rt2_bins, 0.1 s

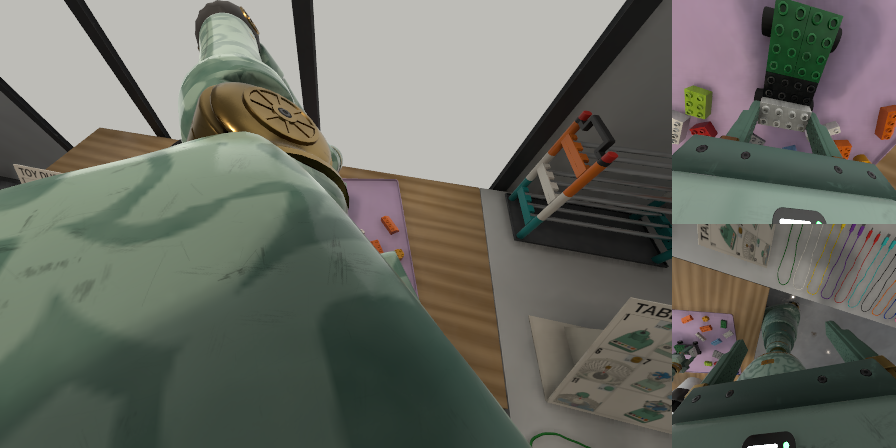R 391 -130 521, 0 0 -100, 0 -100 0, 110. L 171 522 68, 0 0 -100, 96 -29 0, 62. Base. Head 73 55. Camera 62 69 684, 17 55 -82, 96 -29 0

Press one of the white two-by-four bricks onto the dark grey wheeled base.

0 128 128 128 128 128 128 0 128 128 126 128 128 128 136 128 128 128 128 128
